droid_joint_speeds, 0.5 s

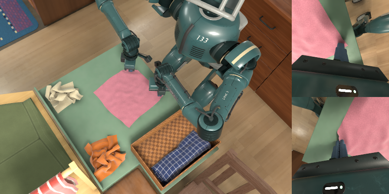R joints 98 43 -108 130 -94 77 -51, 326 -138 13, 0 0 -100, 67 74 0, 2. L joints 98 25 -106 127 88 -76 -26, 296 53 16, -1 0 -100, -79 61 0, 0. Torso joints 250. Base. Camera 734 437 1212, -28 -31 -91, -79 61 4

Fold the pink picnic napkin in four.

[0.00, 0.00, 0.00, 0.00, 0.00, 0.00, 0.00, 1.00, 0.05, 0.05, 0.06, 0.06, 0.08, -0.04, 0.00, 0.83, 0.000, 0.000, 0.000, 0.000]
